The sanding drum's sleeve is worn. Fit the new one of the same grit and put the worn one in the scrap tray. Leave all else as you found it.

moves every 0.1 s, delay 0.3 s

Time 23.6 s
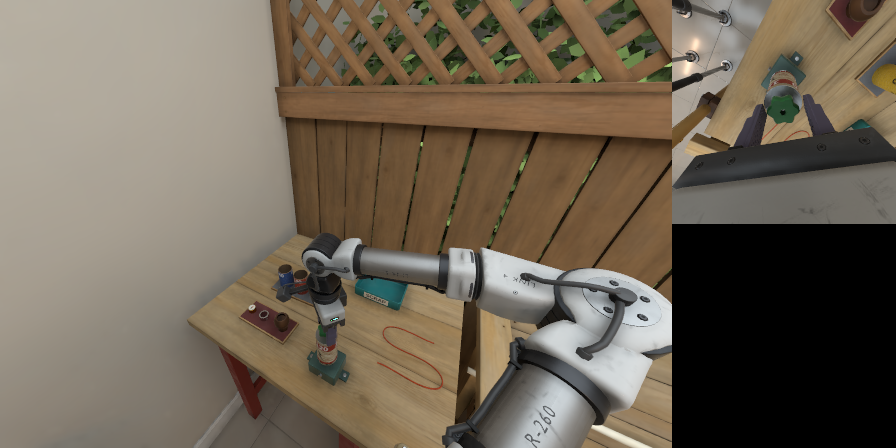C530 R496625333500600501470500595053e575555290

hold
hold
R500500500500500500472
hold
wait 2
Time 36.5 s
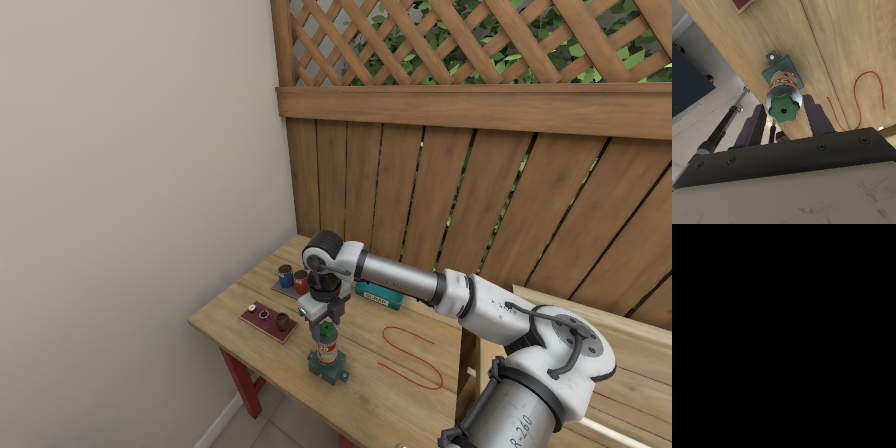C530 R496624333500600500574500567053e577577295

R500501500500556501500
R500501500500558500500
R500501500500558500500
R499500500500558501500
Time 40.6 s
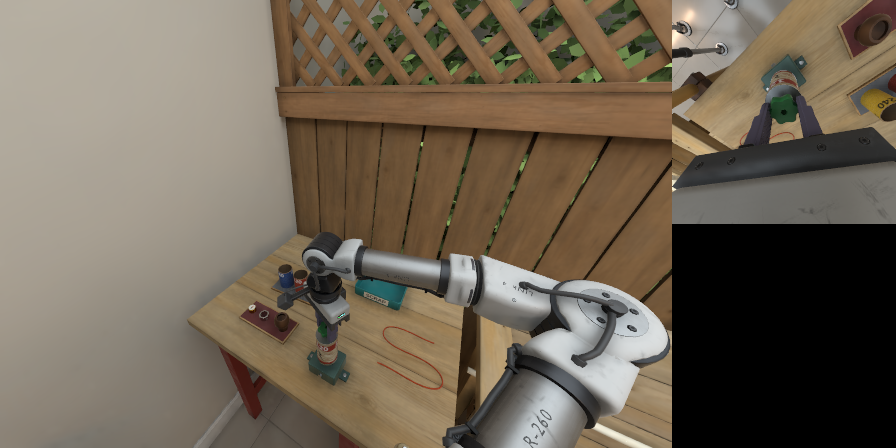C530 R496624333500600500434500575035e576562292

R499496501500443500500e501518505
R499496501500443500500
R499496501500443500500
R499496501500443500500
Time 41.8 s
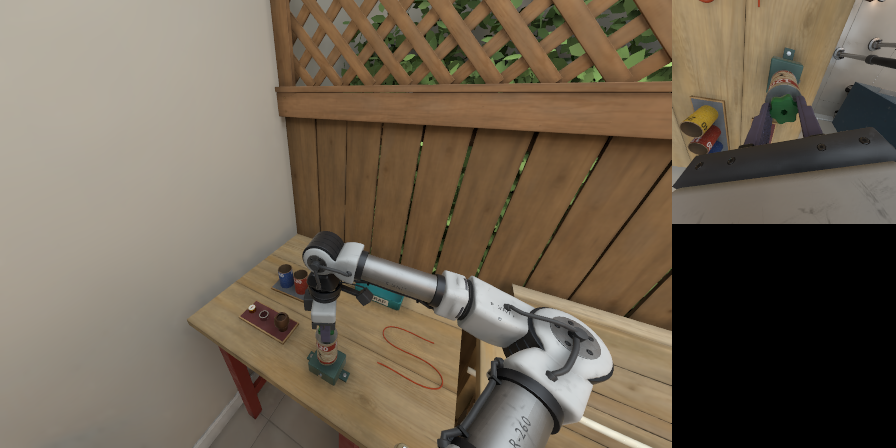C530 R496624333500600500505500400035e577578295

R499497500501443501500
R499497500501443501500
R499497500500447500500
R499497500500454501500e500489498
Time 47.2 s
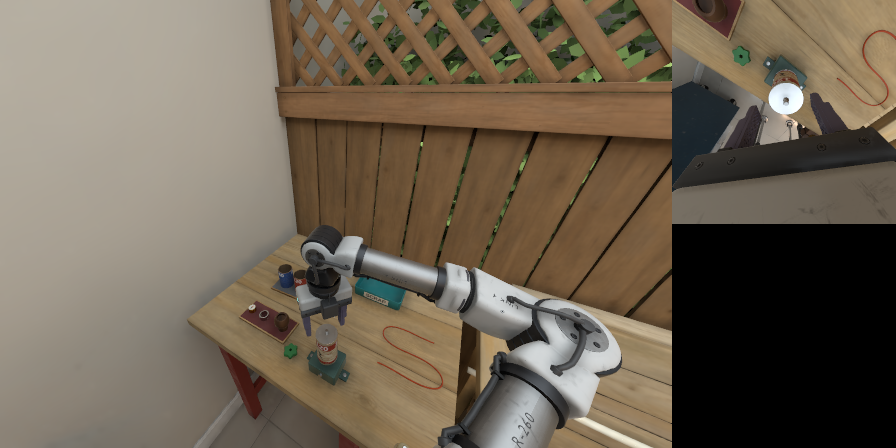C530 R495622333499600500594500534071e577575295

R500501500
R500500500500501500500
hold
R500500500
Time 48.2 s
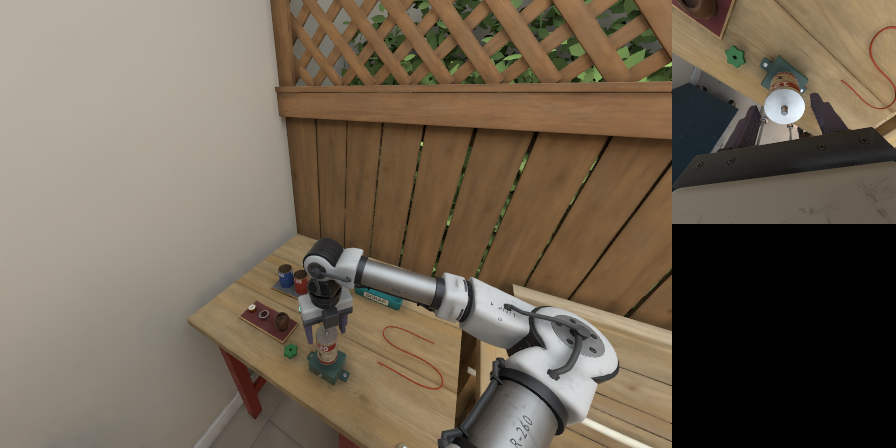C530 R496628333500600500594500533071e577578295

hold
hold
R500494500
R500482500e499495501
R501473501
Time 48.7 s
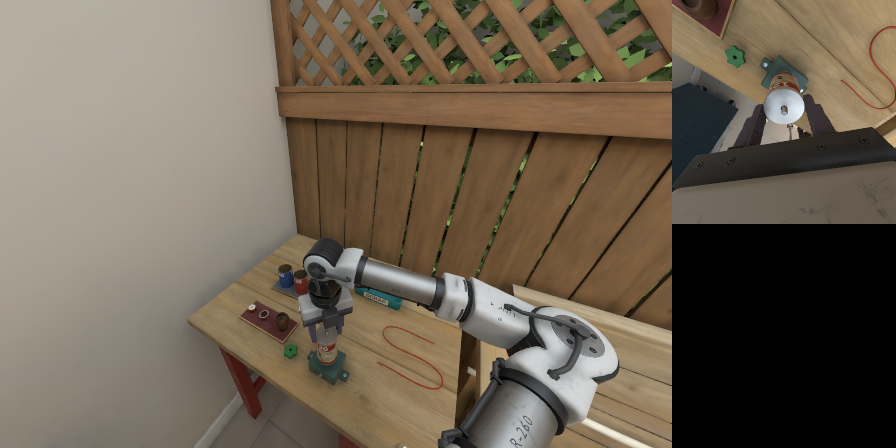C530 R496628333500600500594500534053e577578295

R502469502
R505476508
R511490516
R517507523
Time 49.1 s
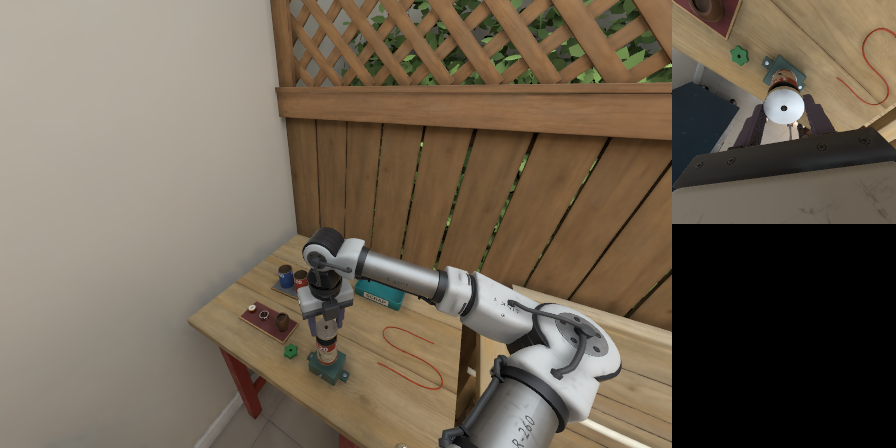C530 R496621333500600500594500533053e577576295

R521520529
R523529532
R523534532
R520538528
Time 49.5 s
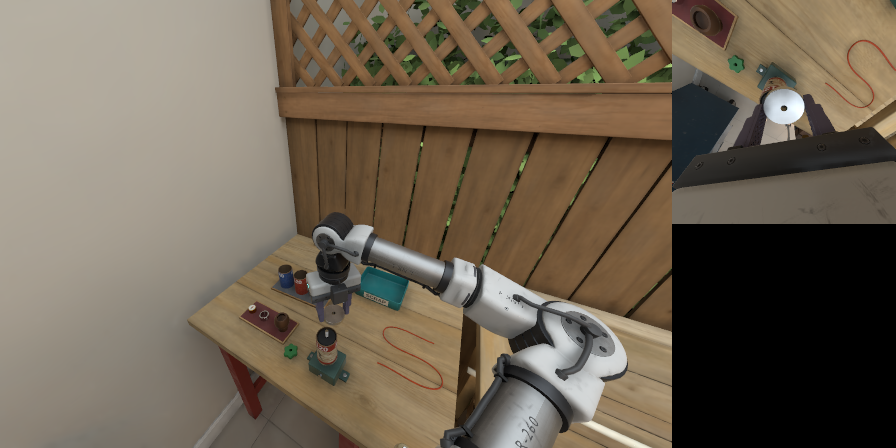C530 R501618341500600500594501534053e577574295

R517542523
R512546518
R508550512
R504549506
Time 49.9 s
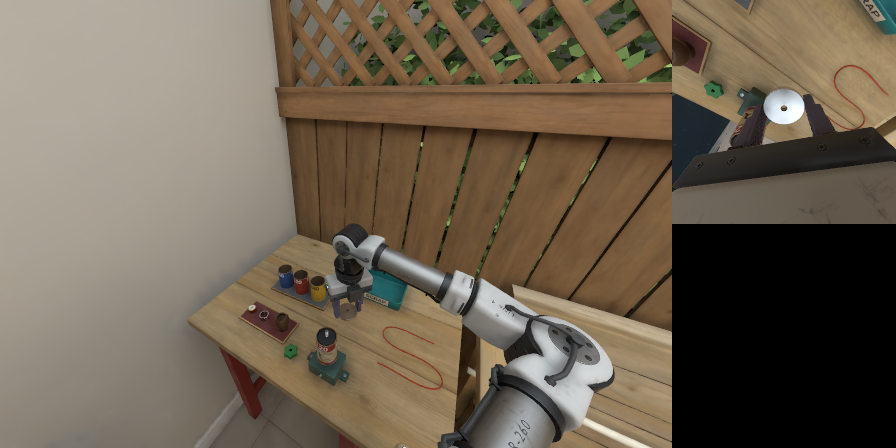C530 R510633353499600499594501533053e578582294

R501546502
R500536500
R500524499e499516498
R500513499e499510499
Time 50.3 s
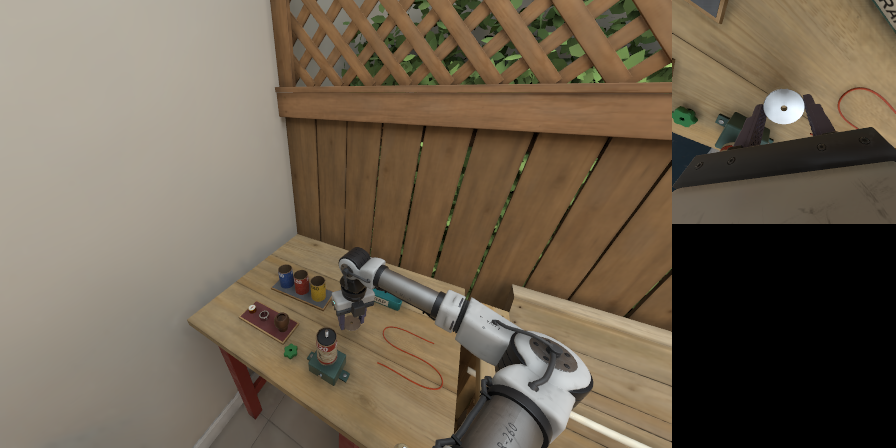C530 R513653358499600500594501533053e578591294

hold
hold
R500501500500500499517
hold
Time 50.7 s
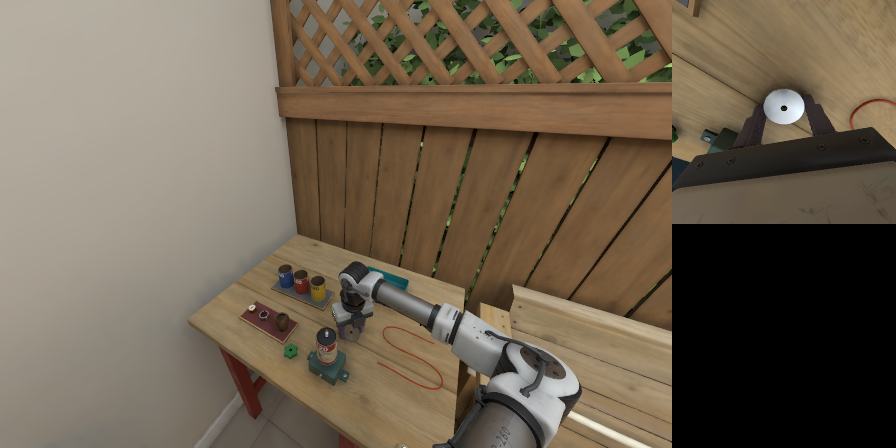C530 R513662358499600500594501533053e577598294

hold
hold
R500497500
R500483500
R499466499
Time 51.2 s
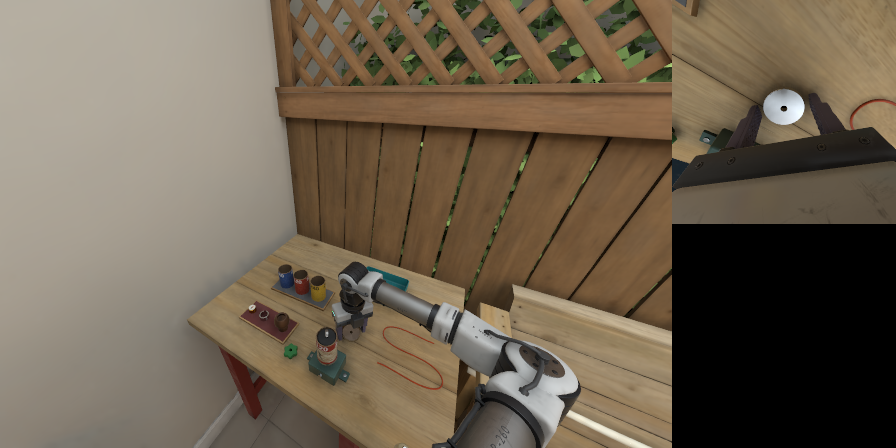C530 R513663357500600500594500533070e577597294

R497453496500502501500
R495447493500504501500
R491446487500508500500e502476500
R486450481500512500500
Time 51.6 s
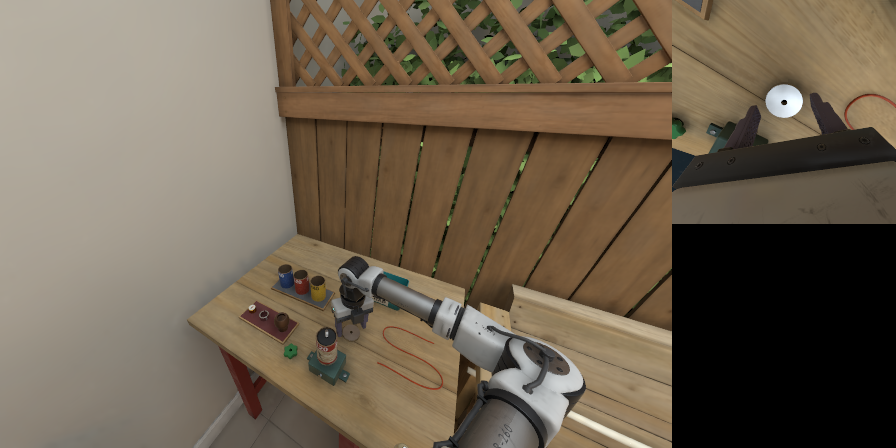C530 R513656357500600500594500534070e578594294

R481459474500515500500
R478468470499518500500
R476476468499519500500
R477482468500519500500
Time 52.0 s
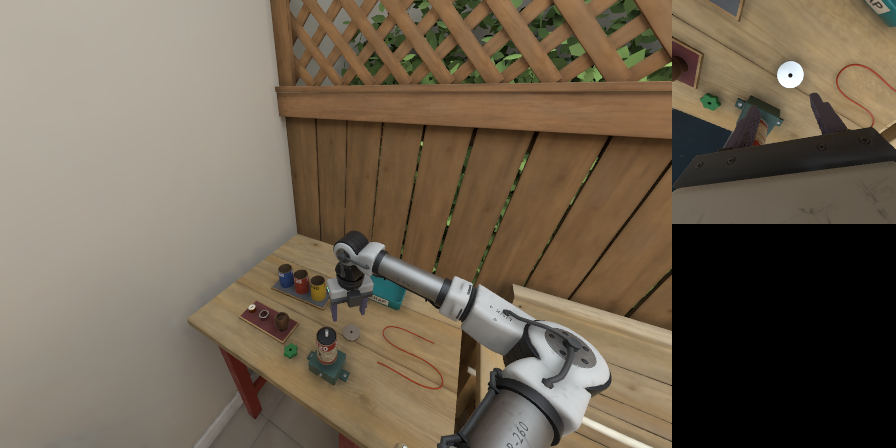C530 R509633352500600501597500523070e578583294

R480496472500516500500
R485510479499513501500
R491527488499507501500
R497536496
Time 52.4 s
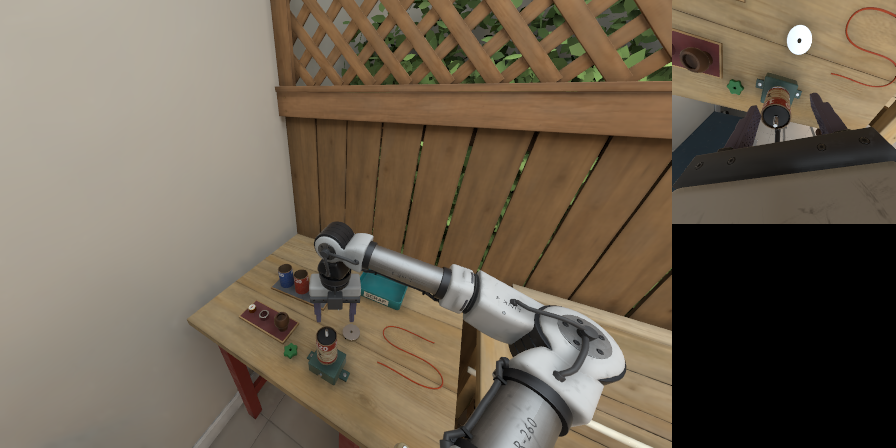C530 R500622339500600501600500496070e578575294

R499532500
R500522500500500500500
R500511500
hold
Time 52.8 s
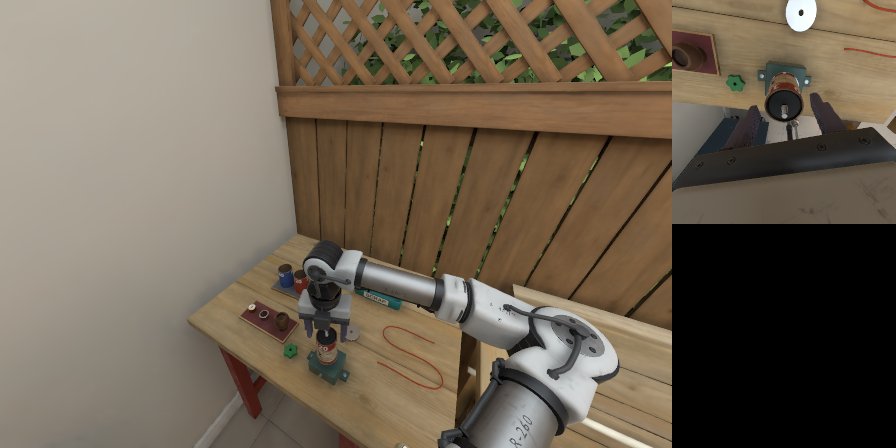C530 R496631333500600500599500485070e577579295

hold
hold
R500500500500500500478
hold
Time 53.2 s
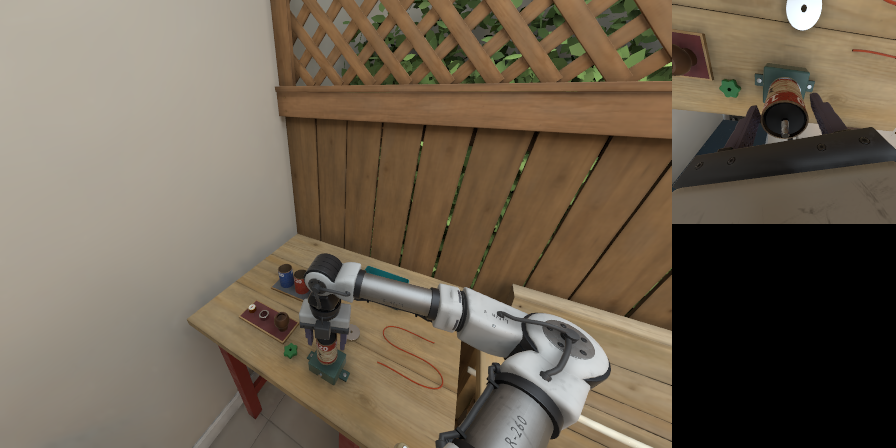C530 R496637333500600500599500485070e578581295

hold
hold
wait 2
R500491500
R500476500
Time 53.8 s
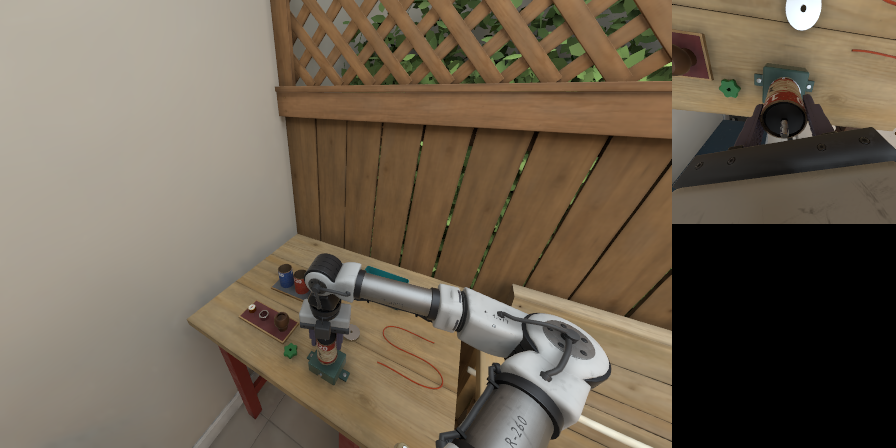C530 R496637333500600500599500485051e578581295

R500463500
R500456500
R500454501
R500454501
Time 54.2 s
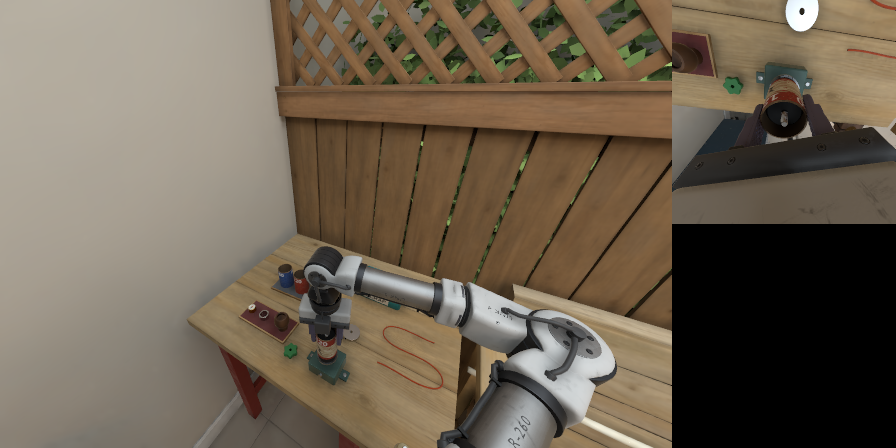C530 R496633333500600500599500485052e578579295

R505461507500502500500e497468494
R513472517500504500500e499471491
R521488528500506500500e501488494
R526505537500508500500e502504499
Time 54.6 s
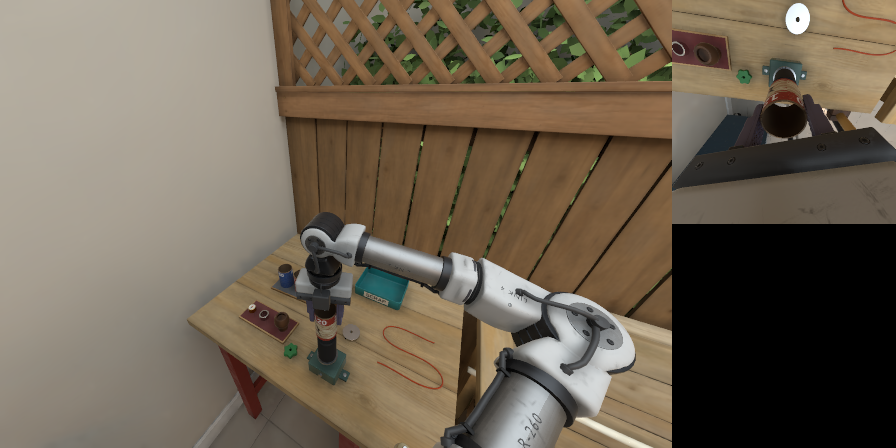C530 R496612333500600500599500484051e576570295

R530517542500509500500
R531520544500509500500
R532520544500509500500
R532520545501509499500
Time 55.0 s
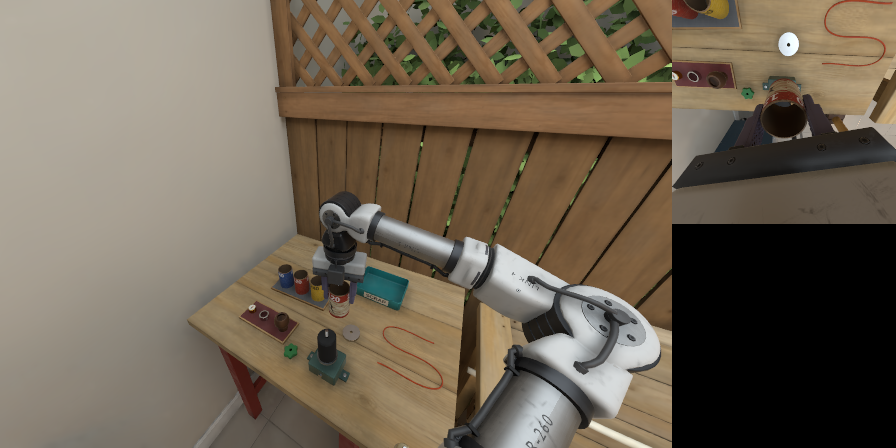C530 R505609346500600500597500475051e576564292

R532520545501510499500
R532520545501510499500
R532520545501509500500
R532521545501509500500
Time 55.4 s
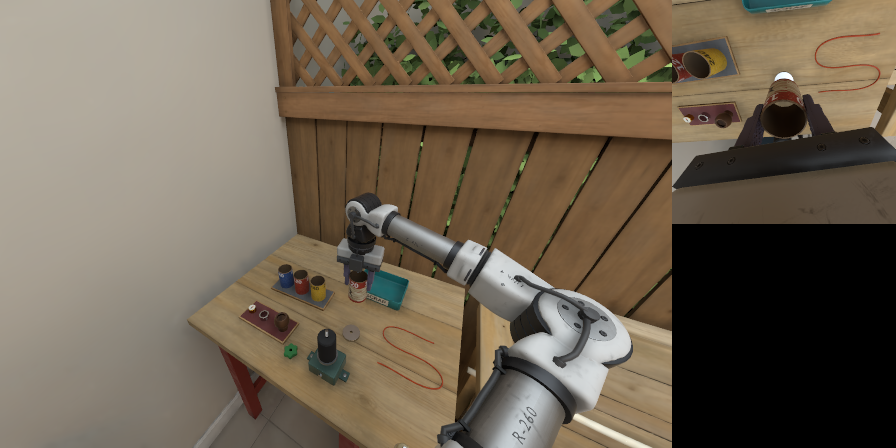C530 R518617365500600500593500462051e576569295

R532521544501510499500
R531520544501510499500
R528523540500508499500
R523531534500507499500
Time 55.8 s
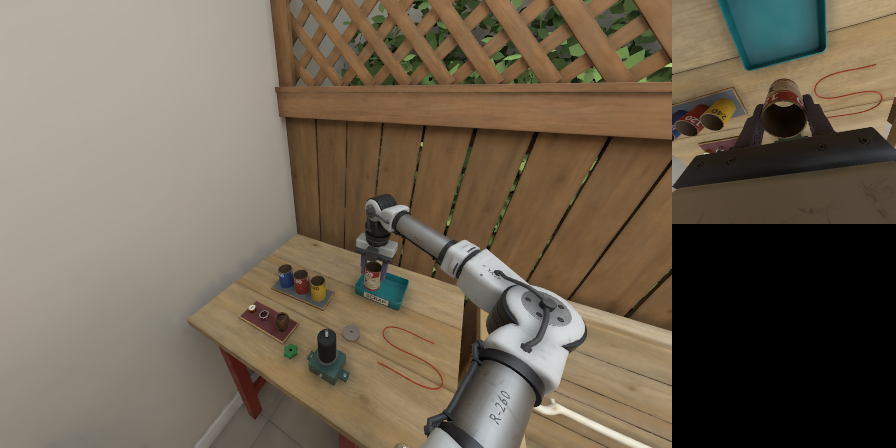C530 R532625383499600500586501450051e572573301

R516539524501505499500
R508545512
R502541504
R500530501
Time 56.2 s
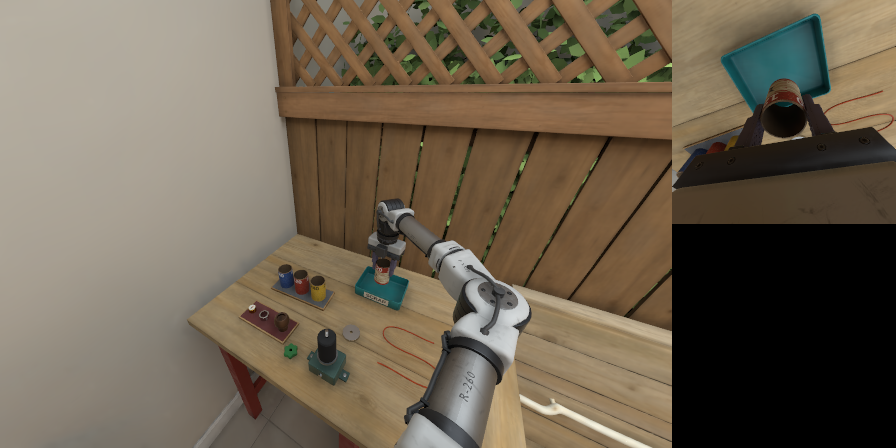C530 R542634398500600499580500441051e564579311

R500516500
R500507500
hold
hold
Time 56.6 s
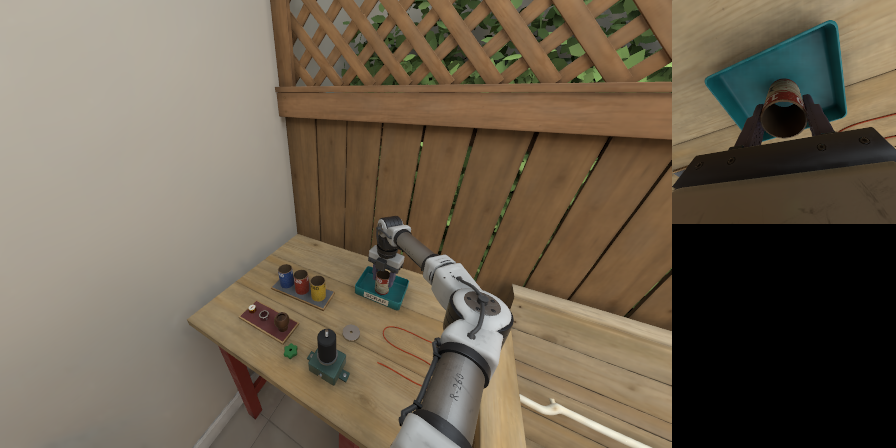C530 R544651401500600500579500439051e562587312

R500501500500500500519
hold
hold
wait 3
R499491500
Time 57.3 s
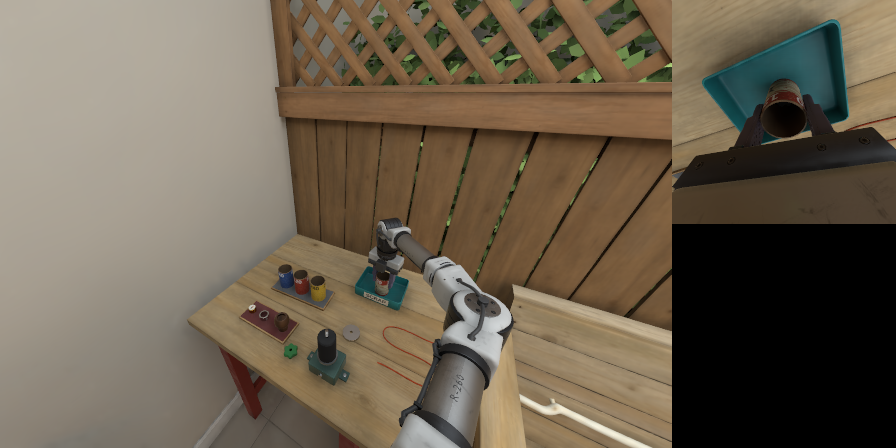C530 R544652401500600501579500439052e562587312

R500477500
R499464500500501500500
R498456500
R489460500499504500500
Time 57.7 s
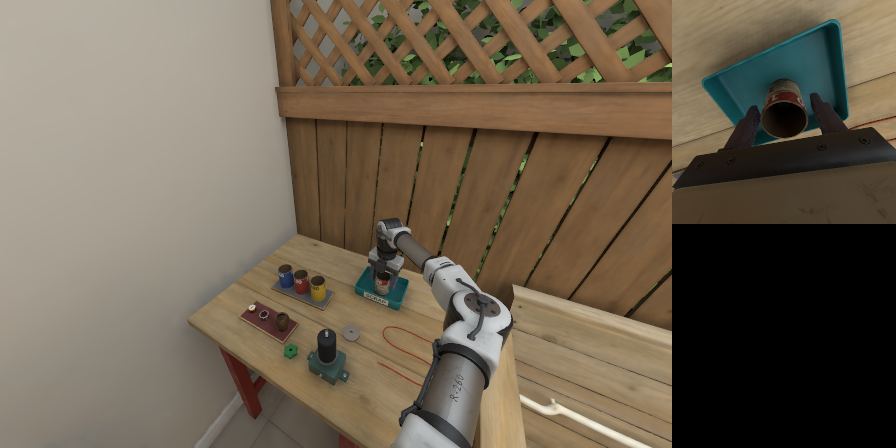C530 R544651401500600501579500439070e562587312

R476471500499510500500
R463485500500514500500
R456496499500517500500
R454502499500518500500
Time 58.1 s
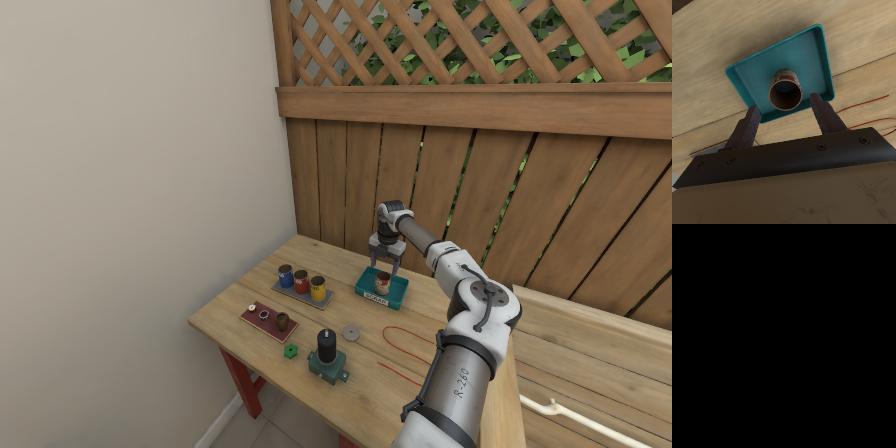C530 R542635401500600500578500437070e562579313

R453504500500518500500
R453504500500518500500
R452504499500518500500
R453504499500518501500
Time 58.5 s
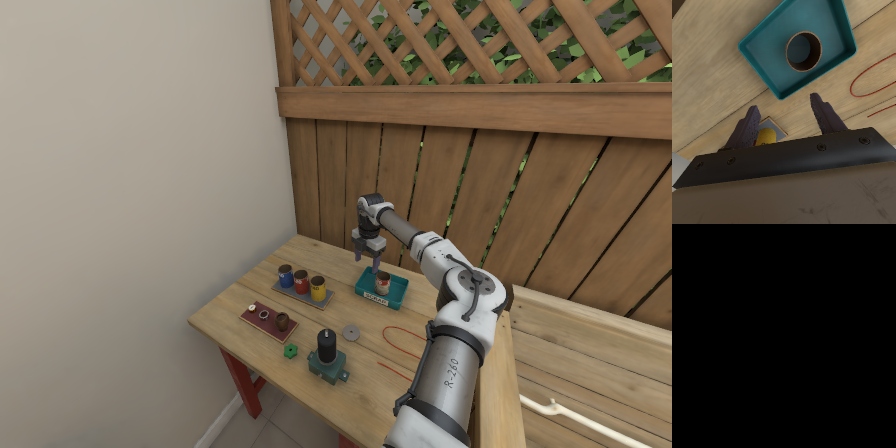C530 R528631401500600500563500423070e557576316

R453503499500518501500
R453503499500519500500
R453503500500519500500
R453504500501518500500
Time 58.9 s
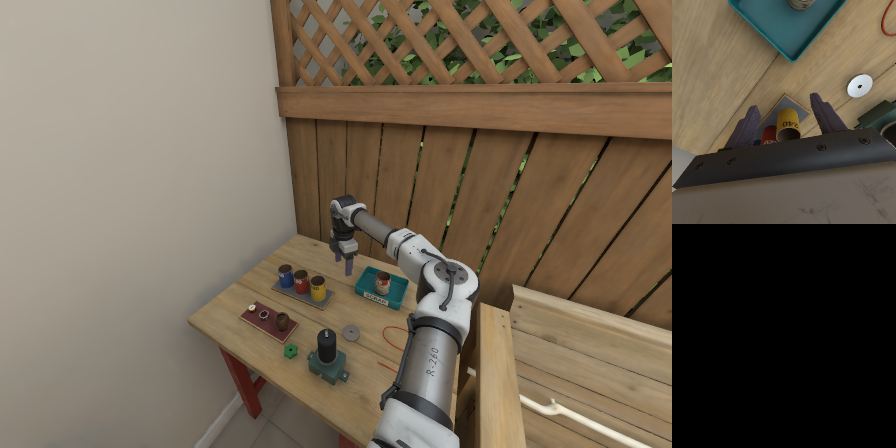C530 R508633400500600500541500409070e549576321

R453504499501518500500
R457503499500517500500
R465502499500514500500
R477502500500509500500
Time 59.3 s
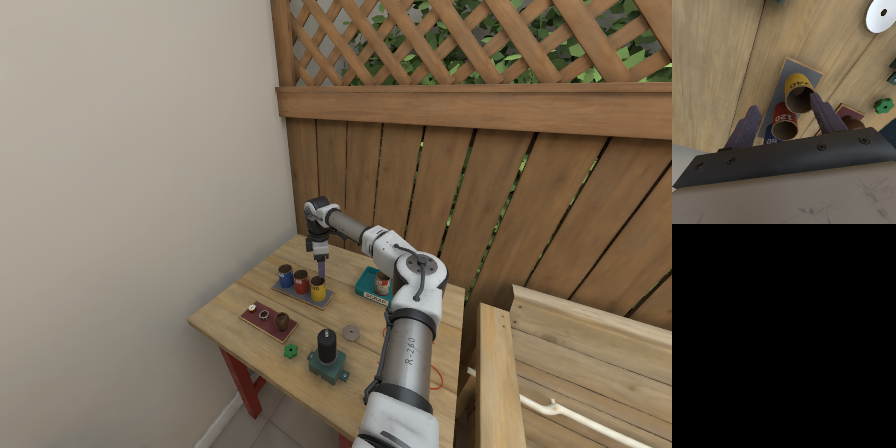C530 R488634400500600500515500401070e539577327

R489501500
hold
hold
R500509502
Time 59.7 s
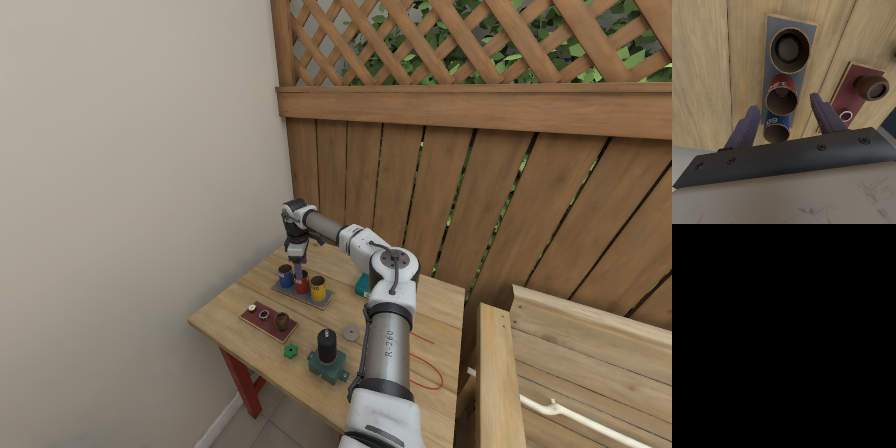C530 R471635400500600500492500400070e529577331

R499519504
R499526504
R499526502
R500524500
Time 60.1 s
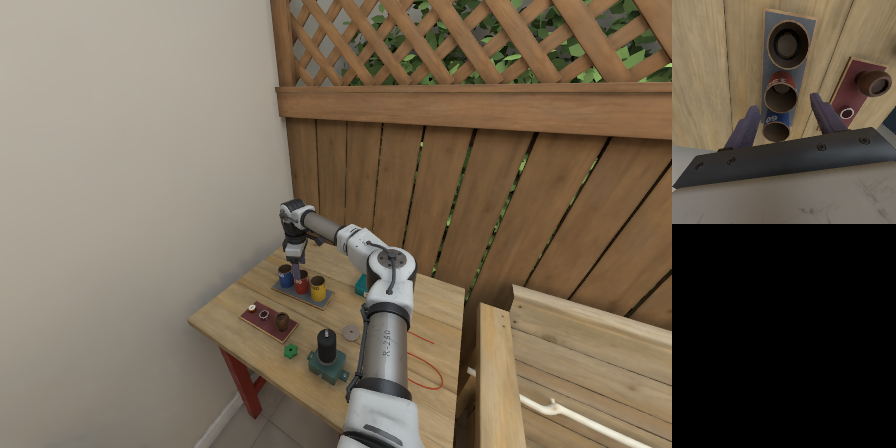C530 R470637400500600500491500400070e528578331

R500520500
R500513500
hold
hold
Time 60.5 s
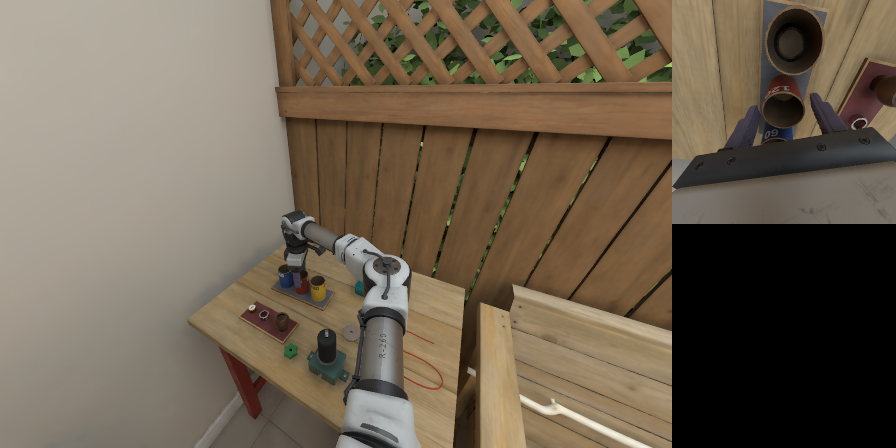C530 R470647401500600500491500400070e527583332

hold
R500500500500500500478
hold
hold
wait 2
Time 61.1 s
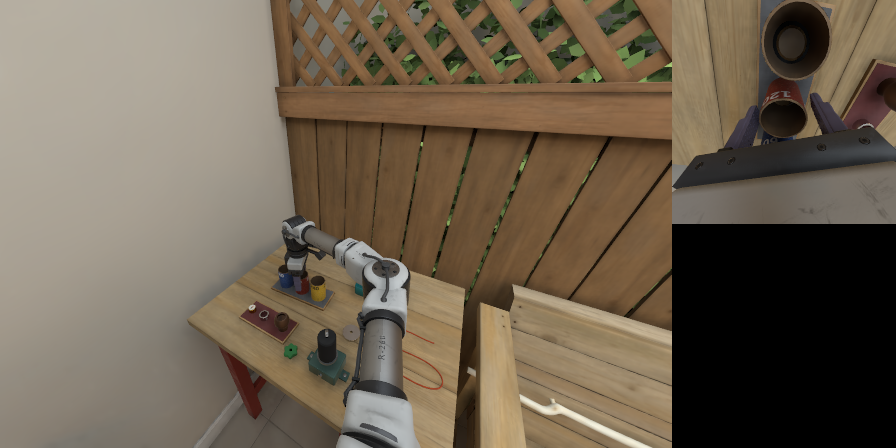C530 R470650401500600500491500400070e527585332

hold
R500492500
R500478500500500500496
R501463498
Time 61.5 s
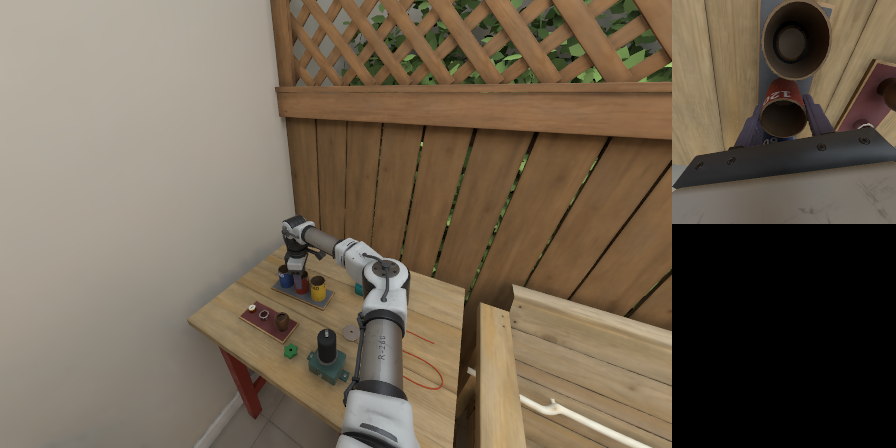C530 R470650401500600500491500400052e527585332

R503454494
R506452486e515480494
R510457475e526482489
R514466465e533481485
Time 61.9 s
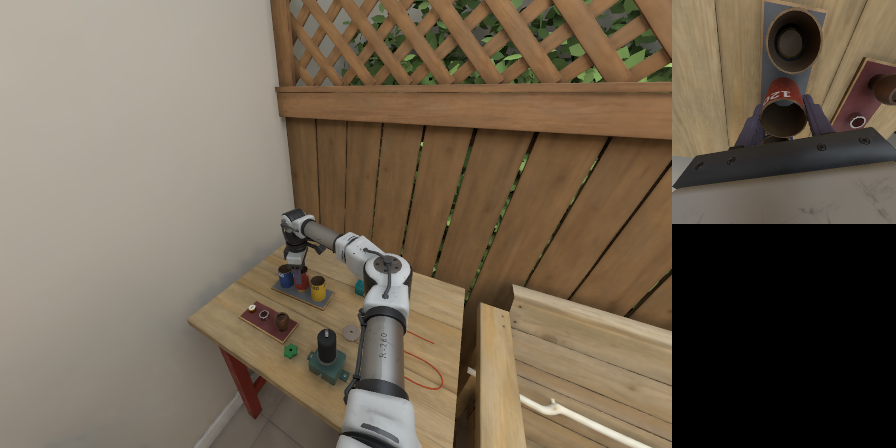C530 R470642401500600500491500400051e527580331

R517474457e539482480
R518481452e540488478
R519483451
R519484451
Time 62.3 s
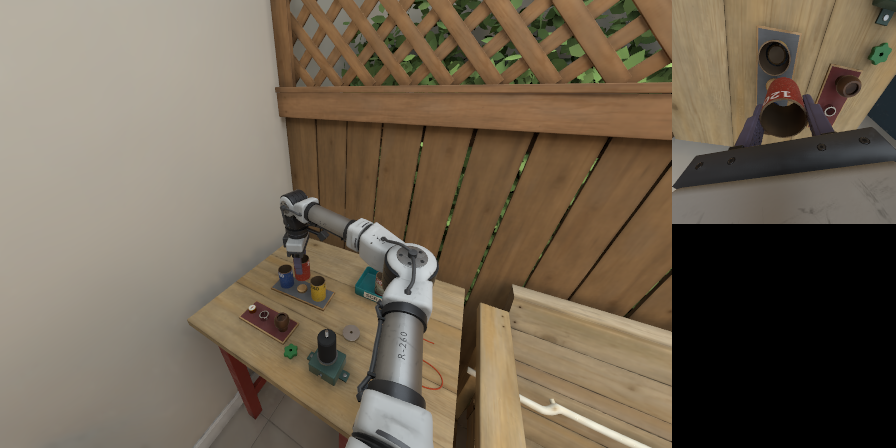C530 R473626393500600501491501400051e537572327

R519483451
R518484451499500501500
R518484451
R519484452
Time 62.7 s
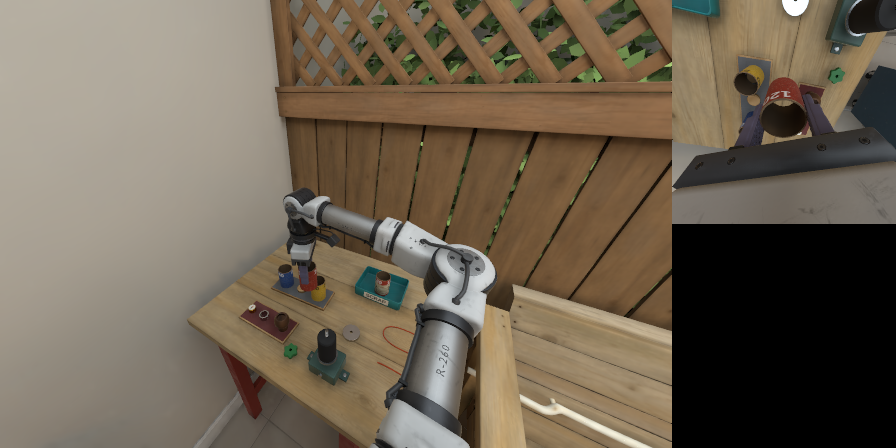C530 R481617371500600501491501400051e553566317

R518484453
R517490457
R515500462
R511512472
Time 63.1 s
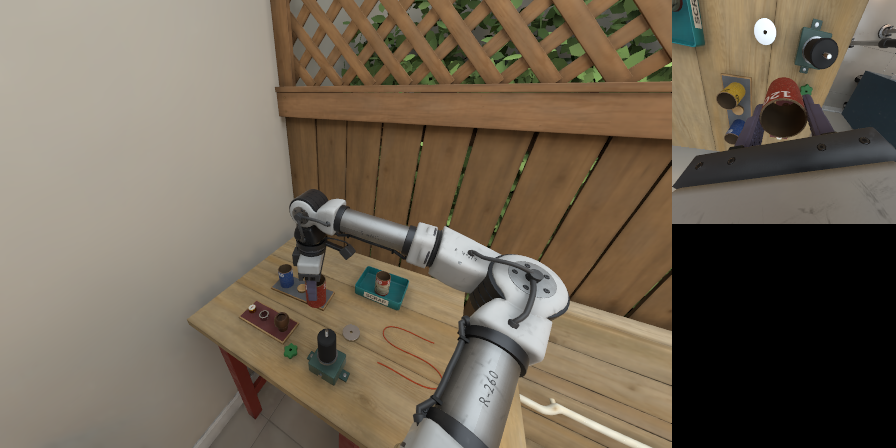C530 R489610351500600501491501400051e566562305

R505522484
R502522493
R501512498
hold
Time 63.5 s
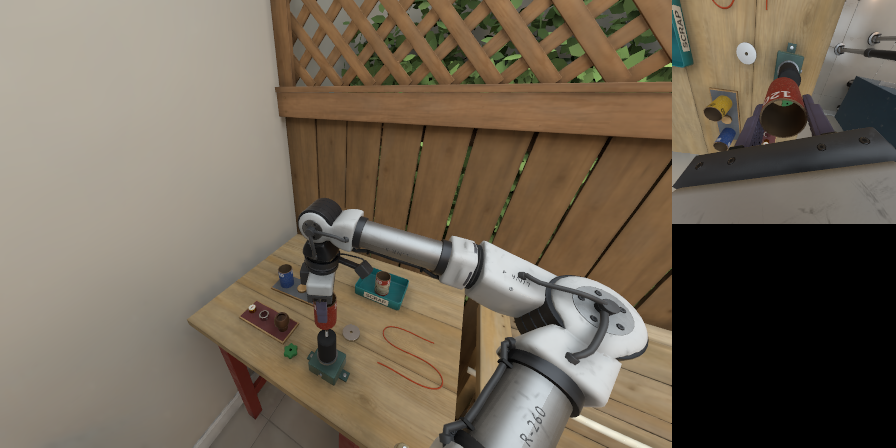C530 R495609335500600501491501400051e575562294

hold
R499508501
R498517501
R499518500
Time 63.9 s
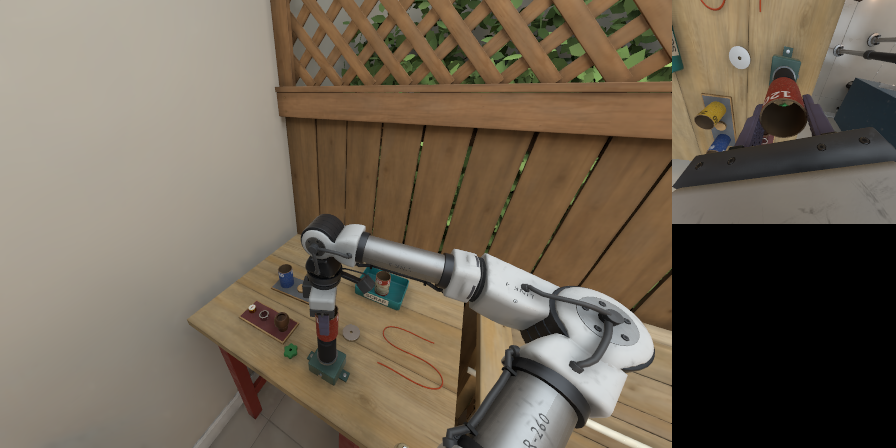C530 R496615333500600500491500400051e576565293

R499516500
R500520500
R500527500
R500531500
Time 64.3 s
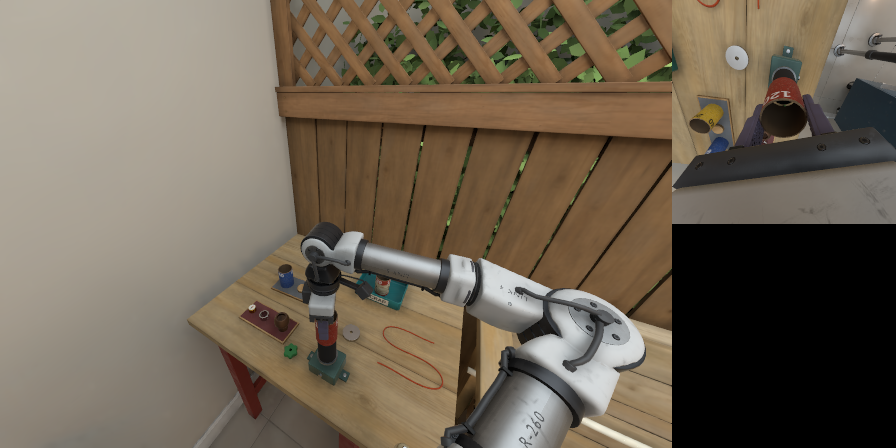C530 R496620333500600500491500400051e577567294

R500530500
R500524500
R500517500
R500509500
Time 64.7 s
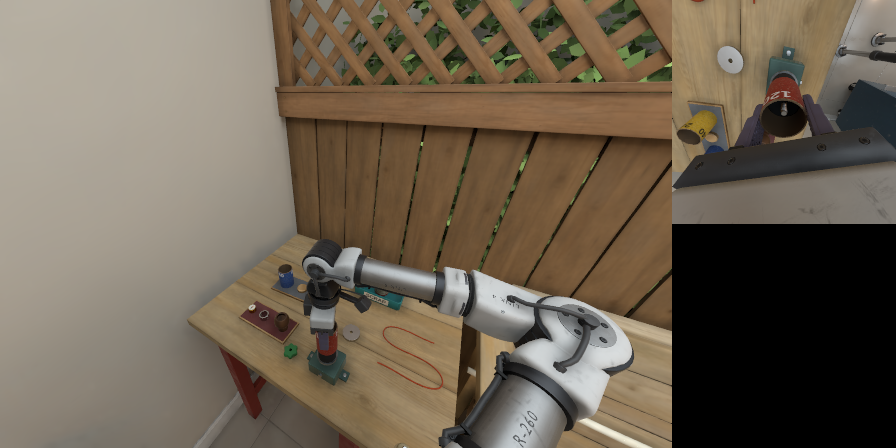C530 R495630333500600500491500400051e577572294

hold
hold
R500501500500500500518
hold
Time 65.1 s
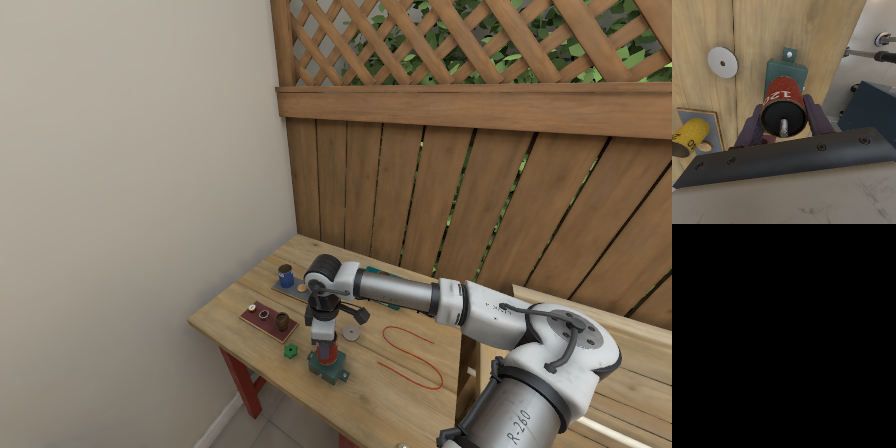C530 R495638333500600500491500400052e577576295

hold
hold
hold
hold
R500492500
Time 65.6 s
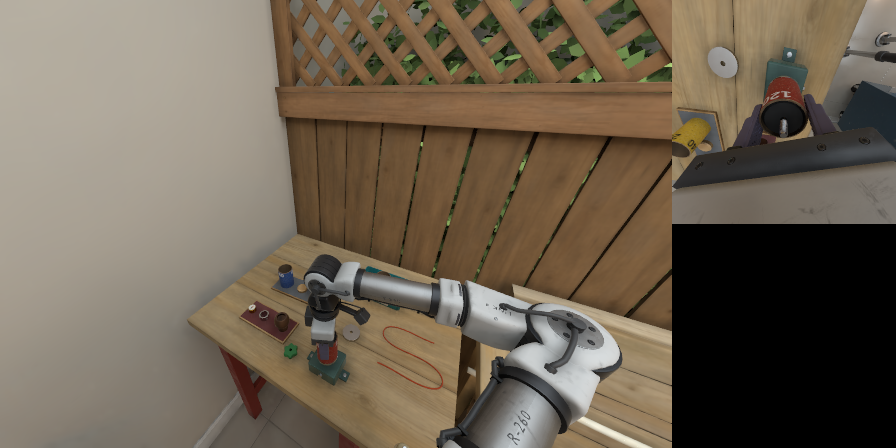C530 R495638333500600500491500400062e577576295

R500478501
R500466501
R501460500500499500500e498484498
R503467504500490500500e499492499
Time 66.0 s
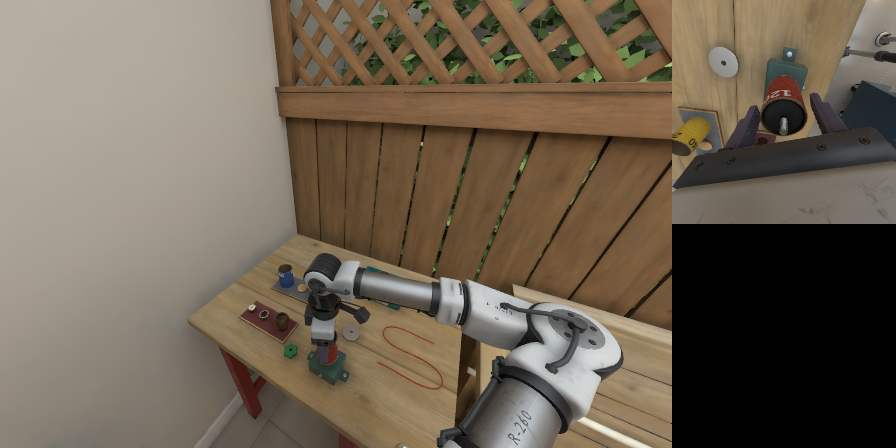C530 R495636333500600500491500400070e577575295

R508482510500476500500
R511500516499464500500
R514512519500456499500
R514519520500453499500
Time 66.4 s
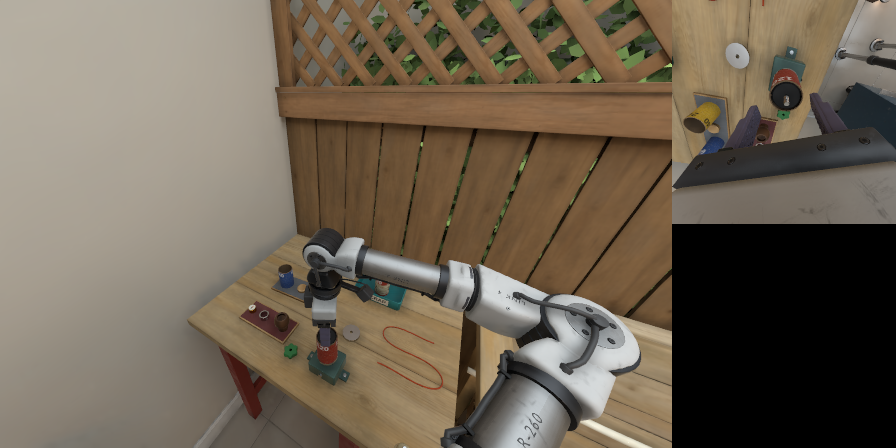C530 R496622335500600501501501400070e577570294

R514521520500452500500
R514521520500452500500
R515521519500452500500
R515521520501452500500
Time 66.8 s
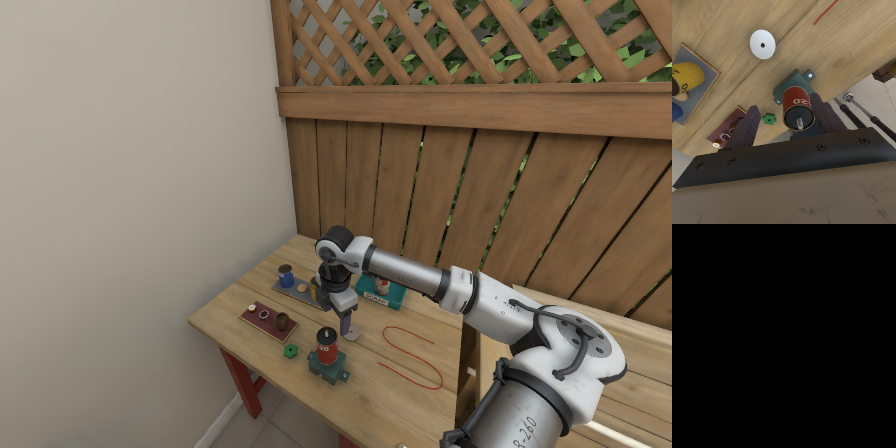C530 R501626341500600500553500415070e578576294

R515521520501453500500
R514524519500454500500
R512530517500457499500
R510534513501467499500
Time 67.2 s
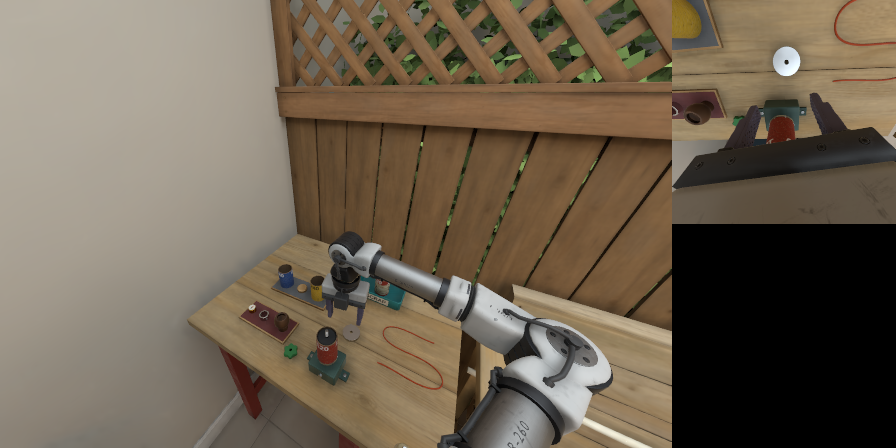C530 R507634350499600500595500469070e578583294

R505535508501481500500e499518500
R502526503500492500500e499515500
R500513501e499510500
Re500503499
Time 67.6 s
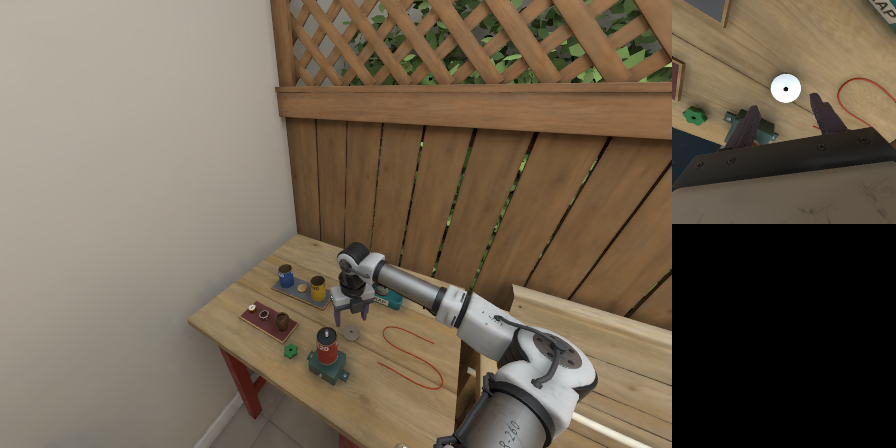C530 R513646357500600500596500527070e578589295

hold
hold
R500509500
R500517500
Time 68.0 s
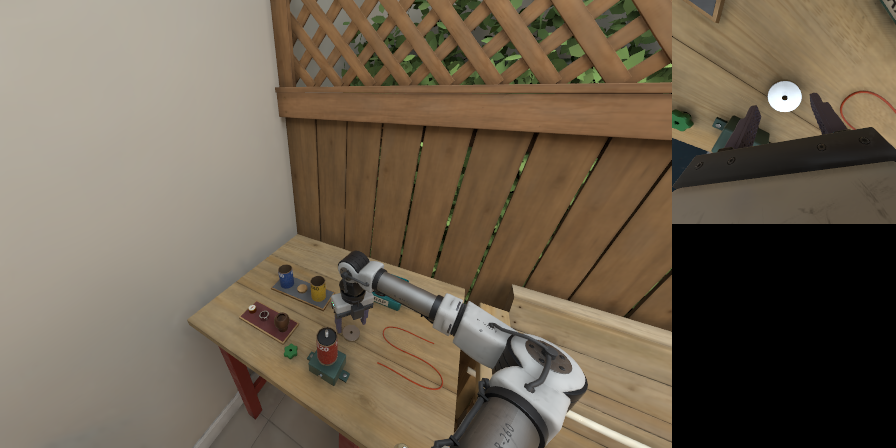C530 R513654358500600500594500534070e577594295

R500521500
R500519500
R500511499
R499504499
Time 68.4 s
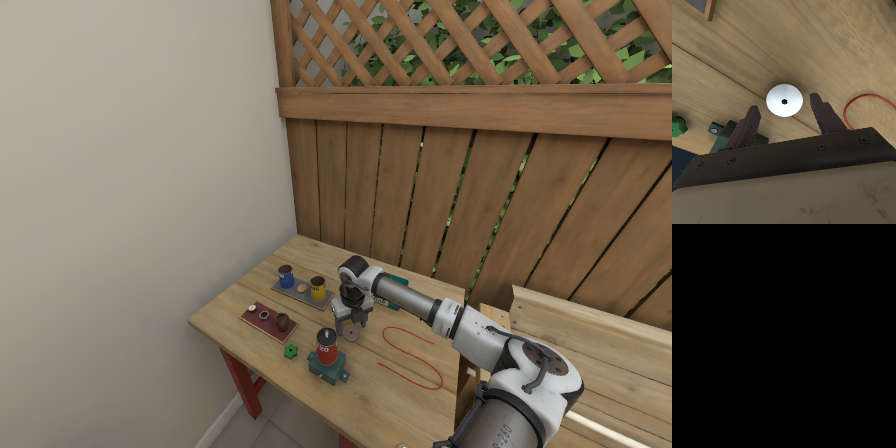C530 R513659358500600500594500534070e577595294

R500500500
hold
R500500500500500500471
hold
hold
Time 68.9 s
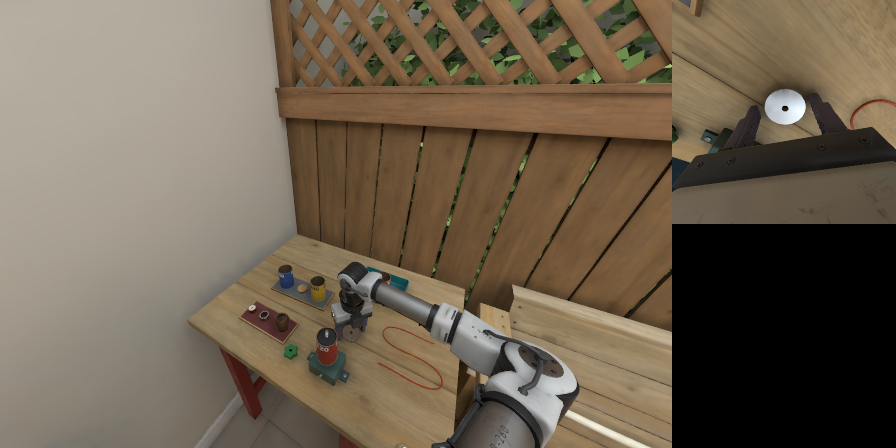C530 R513663358500600500594500534070e577598294

hold
hold
hold
R500497500
R500485500
